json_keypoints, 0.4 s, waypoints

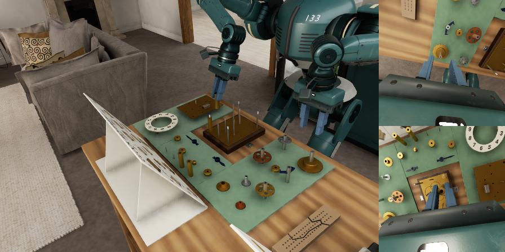R 457 -42 162, 36 -3 -93, -6 -100 0, 15. L 394 288 172, 0 0 -100, 0 -100 0, 38. Base. Camera 976 634 621, -42 -72 -56, -82 56 -10
{"right": {"points": [413.7, -39.1, 273.8, 458.4, -24.8, 162.0, 456.3, -59.6, 162.2]}, "left": {"points": [394.0, 288.2, 291.9, 394.5, 258.8, 172.1, 394.4, 316.4, 171.8]}, "base": [0.0, 0.0, 0.000]}

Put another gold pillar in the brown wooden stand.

{"right": {"points": [310.9, -49.6, 267.6, 354.4, -39.9, 155.7, 354.2, -60.2, 155.7]}, "left": {"points": [394.0, 288.1, 291.8, 394.5, 258.8, 171.9, 394.4, 316.4, 171.7]}, "base": [-0.2, 0.2, 0.000]}
